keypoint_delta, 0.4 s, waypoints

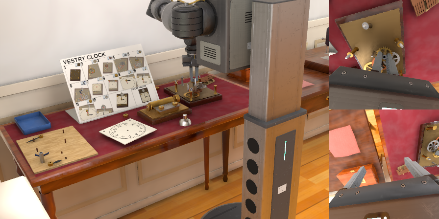R 383 510 1990, 0 100 0, -84 0 -54, 110. L 116 652 1906, 0 100 0, 100 0 4, 14. Base. Camera 738, -2 39 92, 100 5 0

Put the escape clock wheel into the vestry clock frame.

R499500500 L501510500485501500512500501 B500500500
